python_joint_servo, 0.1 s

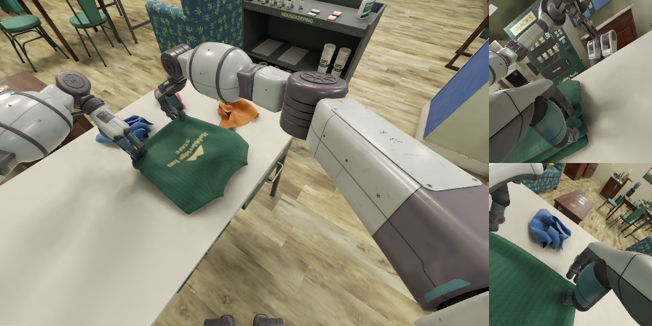R joints 99 -5 -87 51 79 -57 -5, 819 281 868, -9 -14 -99, 50 85 -17, 27, tips 22 35 153, 30 82 154, 6 81 154. L joints 67 55 -43 77 114 -104 -102, 622 397 873, -13 -21 -97, 48 84 -24, 26, tips 22 -35 153, 30 -81 155, 6 -81 154. Torso joints 472. Base. Head 0 55. Camera 193 0 1422, 57 0 -82, 0 -100 0
right.servo_j([1.736, -0.079, -1.515, 0.883, 1.374, -0.997, -0.082])
right.gripper.move(0.027)
right.move_thumb(0.022, 0.035, 0.153)
right.move_index(0.030, 0.082, 0.154)
right.move_middle(0.006, 0.081, 0.154)
left.servo_j([1.175, 0.952, -0.756, 1.342, 1.987, -1.821, -1.773])
left.gripper.move(0.026)
left.move_thumb(0.022, -0.035, 0.153)
left.move_index(0.030, -0.081, 0.155)
left.move_middle(0.006, -0.081, 0.154)
torso.move(0.472)
base.move(0.000, 0.000, 0.000)
head.move(-0.001, 0.961)

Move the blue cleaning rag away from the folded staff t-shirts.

right.servo_j([1.738, -0.079, -1.511, 0.884, 1.376, -0.998, -0.083])
right.gripper.move(0.026)
right.move_thumb(0.021, 0.034, 0.153)
right.move_middle(0.006, 0.082, 0.154)
left.servo_j([1.178, 0.955, -0.755, 1.346, 1.987, -1.821, -1.764])
left.move_thumb(0.021, -0.034, 0.153)
left.move_middle(0.006, -0.081, 0.155)
head.move(-0.001, 0.959)
